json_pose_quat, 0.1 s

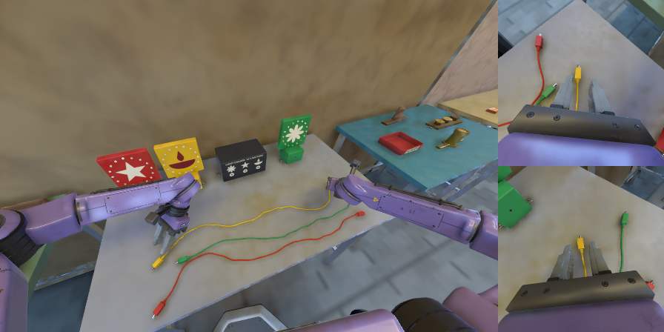R 520 -448 864, 64 -34 -69, -46 -89 1, 32. L 379 226 863, -45 49 -75, 72 70 2, 32. Base. Head -9 44. Camera 131 -13 1411, 71 -12 -70, -16 -99 0
{"right": {"position": [0.520, -0.448, 0.864], "rotation": [0.098, 0.895, -0.214, 0.380], "gripper": 0.032}, "left": {"position": [0.379, 0.226, 0.863], "rotation": [0.321, -0.362, -0.863, -0.147], "gripper": 0.032}, "base": [0.000, 0.000, 0.000], "head": [-0.165, 0.770]}

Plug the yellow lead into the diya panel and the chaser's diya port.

{"right": {"position": [0.525, -0.447, 0.860], "rotation": [0.098, 0.892, -0.221, 0.383]}, "left": {"position": [0.377, 0.228, 0.860], "rotation": [0.333, -0.337, -0.871, -0.132]}}
